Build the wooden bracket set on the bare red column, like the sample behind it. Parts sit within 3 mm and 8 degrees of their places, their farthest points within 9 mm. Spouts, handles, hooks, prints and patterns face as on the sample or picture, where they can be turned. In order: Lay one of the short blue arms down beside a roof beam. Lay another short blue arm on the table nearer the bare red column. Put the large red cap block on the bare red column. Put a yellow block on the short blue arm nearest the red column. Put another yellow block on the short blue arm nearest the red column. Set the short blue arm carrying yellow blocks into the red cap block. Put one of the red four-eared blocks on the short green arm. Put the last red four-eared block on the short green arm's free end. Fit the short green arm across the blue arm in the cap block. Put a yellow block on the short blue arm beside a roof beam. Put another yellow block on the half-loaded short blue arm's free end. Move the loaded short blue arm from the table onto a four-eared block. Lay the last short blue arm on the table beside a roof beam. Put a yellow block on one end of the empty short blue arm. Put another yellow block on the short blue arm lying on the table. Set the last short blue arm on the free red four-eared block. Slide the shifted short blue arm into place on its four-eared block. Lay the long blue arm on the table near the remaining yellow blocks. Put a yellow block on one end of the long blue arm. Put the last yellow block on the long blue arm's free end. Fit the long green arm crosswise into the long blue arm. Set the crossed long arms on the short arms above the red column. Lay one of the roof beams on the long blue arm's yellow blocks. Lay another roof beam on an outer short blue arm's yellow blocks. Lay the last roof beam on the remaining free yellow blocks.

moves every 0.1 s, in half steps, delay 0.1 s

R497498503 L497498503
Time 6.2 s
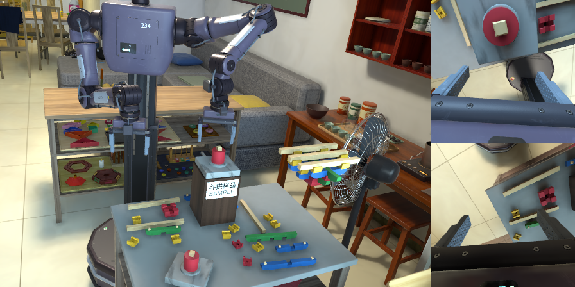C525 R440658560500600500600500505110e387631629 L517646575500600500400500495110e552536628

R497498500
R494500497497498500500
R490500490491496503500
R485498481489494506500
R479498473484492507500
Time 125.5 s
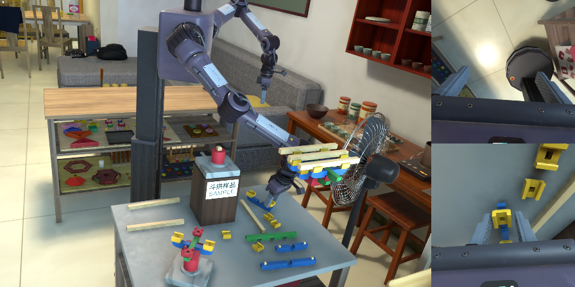C525 R578707571480596519430499429038e528605560 L581646722500600500485500401110e536537767

R499462499494500494500
R500482500493498490500
R500496500492500489500
R500502500492500491500
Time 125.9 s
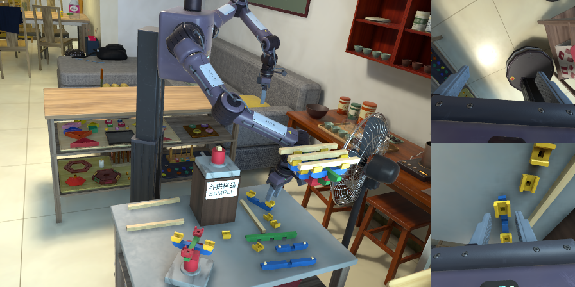C525 R579700571485598514430500429038e523604553 L581646722500600500485500401110e536537767

R500502500
hold
hold
hold
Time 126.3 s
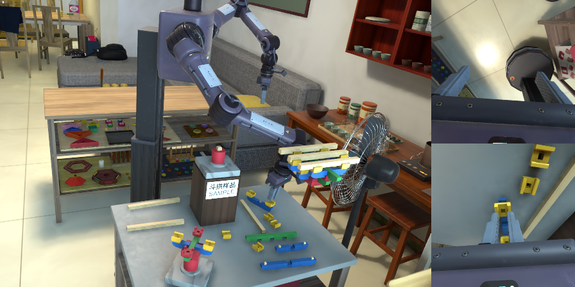C525 R579701571488599512430500429013e520604552 L581646722500600500485500401110e536537767

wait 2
R499508499500500497500
R499518496
R499518496
R499512499
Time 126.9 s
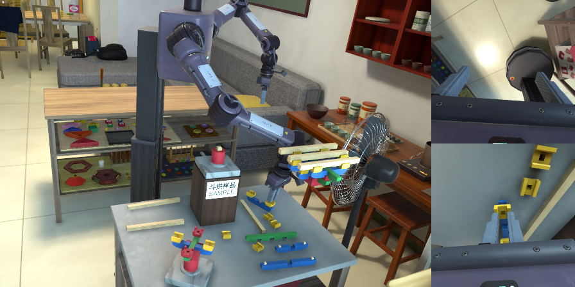C525 R579703571489599512430500429013e520605552 L581646722500600500485500401110e536537767

R500510497
R500512497
R497516500
R493522504
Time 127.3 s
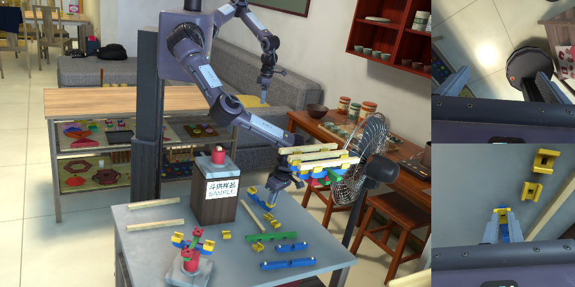C525 R580705570489599512430500429013e521605553 L581646722500600500485500401110e536537767

R491524506
R491528506
R491530506
hold
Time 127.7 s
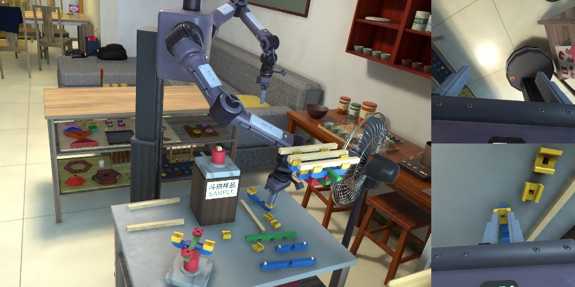C525 R580706571489599511430500429013e522606555 L580646722500600500485500401110e536536766

hold
R493514504
R494500503499500499500
R493496504492500491500
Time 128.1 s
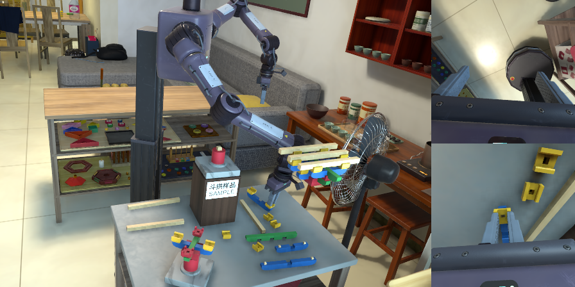C525 R580706571488599512430500428013e522606555 L581646722500600500485500401110e536536766

R491496506487500484500
R489496506486500483500
R490492504487500484500
R494472503492500491500
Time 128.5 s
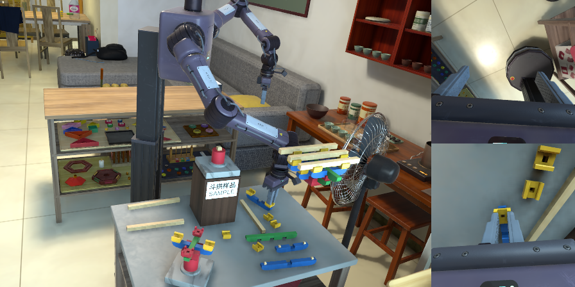C525 R579706572496600503430500428013e515607549 L581646722500600500485500401110e536537767

R496454501497500497518
R491460508
R481480518
R474502522
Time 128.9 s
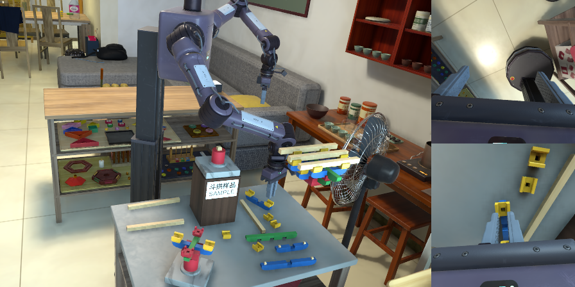C525 R578698573501600500430501428013e512605545 L581646722500600500485500401110e536537767

R471518525
R480524517
R491520506501500501500
R497510500
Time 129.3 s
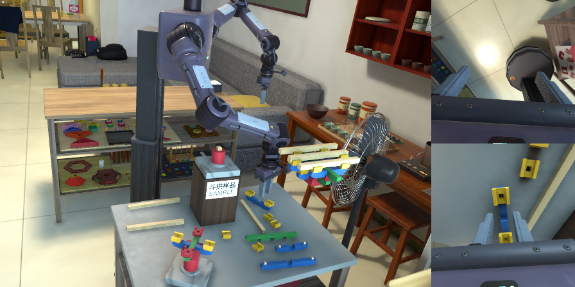C525 R573701578501600500430500428031e510607545 L581646722500600500485500401110e536537767

hold
hold
hold
R500518500499498499500
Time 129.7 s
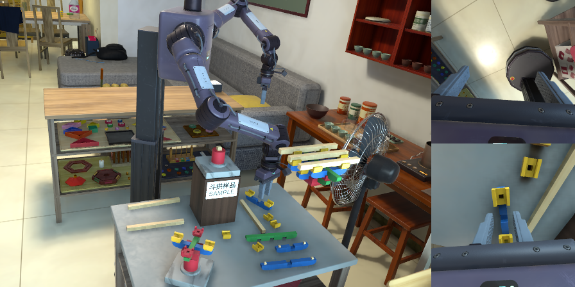C525 R573703578500600500430500428031e510607546 L581646722500600500485500401110e536537767

R500536500
R497540500
R497534500500498500469
R499524499
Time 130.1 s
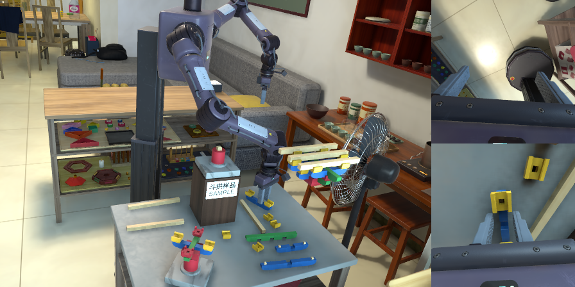C525 R573710578500600500431500427031e511609548 L581646722500600500485500401110e536537767

R499516499500500500500
hold
R497500500
hold
